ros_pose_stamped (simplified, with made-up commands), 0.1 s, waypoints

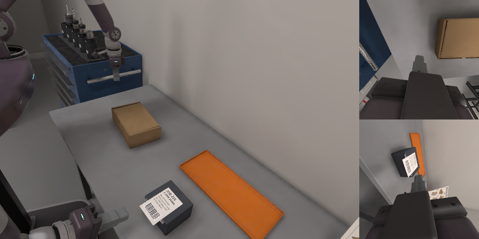R 377 -406 159, 88 33 -35, 33 12 94, 0. L 441 320 191, 1 -1 -100, 0 -100 1, 0. Base. Camera 375 -708 683, 32 74 -59, 94 -33 9
right_pose: {position: {x: 0.3772, y: -0.4057, z: 0.1589}, orientation: {x: 0.470, y: 0.673, z: 0.469, w: 0.326}}
right_gripper: {position: 0.0000}
left_pose: {position: {x: 0.4407, y: 0.3199, z: 0.1911}, orientation: {x: 1.000, y: 0.001, z: 0.004, w: 0.003}}
left_gripper: {position: 0.0000}
base: {forward: 0.0000, left: 0.0000, turn_left: 0.000}

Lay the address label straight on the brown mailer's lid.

right_pose: {position: {x: 0.3832, y: -0.4036, z: 0.1484}, orientation: {x: 0.470, y: 0.673, z: 0.469, w: 0.326}}
right_gripper: {position: 0.0350}
left_pose: {position: {x: 0.4406, y: 0.3203, z: 0.1910}, orientation: {x: 1.000, y: 0.002, z: 0.003, w: 0.005}}
